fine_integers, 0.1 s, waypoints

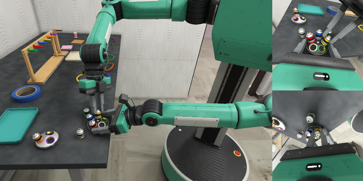R 564 -443 48, 27 22 -94, -95 22 -22, 21. L 589 -414 16, 31 -86 -40, -94 -34 0, 79. Camera 924 -87 471, -73 -39 -56, -50 87 4
56409,-44341,4766,-17745,21544,-9,2099,58869,-41441,1607,18120,-12624,11773,7915

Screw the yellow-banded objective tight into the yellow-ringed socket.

56419,-44365,4769,-16079,22796,394,1661,58904,-41462,1647,18144,-12567,11805,6969
